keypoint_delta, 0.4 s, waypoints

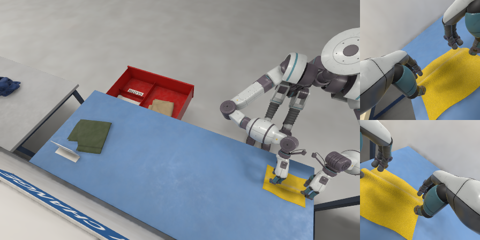R 589 1142 301, -3 100 -7, -38 -7 -92, 35, tips 21 30 154, 30 86 155, 6 86 155. L 755 1143 225, -4 100 -7, 54 8 83, 35, tips 21 -30 153, 30 -86 154, 5 -86 155. Base. Camera 2011, -1 84 54, 100 2 0

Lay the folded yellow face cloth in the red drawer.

R500500500504501509496499491t501495500i500505500m500505500 L500500500505501508495499492t501506501i500495500m500495500 B500500500
